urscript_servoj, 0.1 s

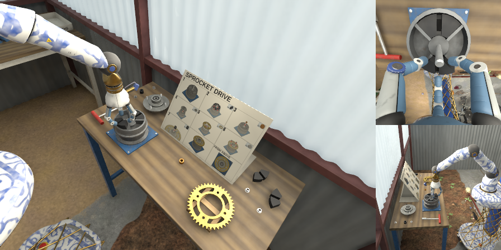R joints -6 43 -29 93 25 49 104, 553 -126 126, 1 -2 -100, -71 -70 0, 50, tips 0 -33 147, 29 16 147, -29 16 147. Torso joints 576. Base. Camera 95 -612 756, 64 27 -72, 45 -89 7
servoj([-0.1060, 0.7549, -0.4993, 1.6251, 0.4315, 0.8594, 1.8079])
rq_move(165)
set_thumb([0.000, -0.033, 0.147])
set_index([0.029, 0.016, 0.147])
set_middle([-0.029, 0.016, 0.147])
set_torso([0.576])
set_base([0.000, 0.000, 0.0000])

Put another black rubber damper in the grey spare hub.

servoj([-0.1069, 0.7484, -0.5004, 1.6348, 0.4305, 0.8558, 1.8055])
rq_move(176)
set_thumb([0.000, -0.027, 0.147])
set_index([0.024, 0.014, 0.147])
set_middle([-0.024, 0.013, 0.147])
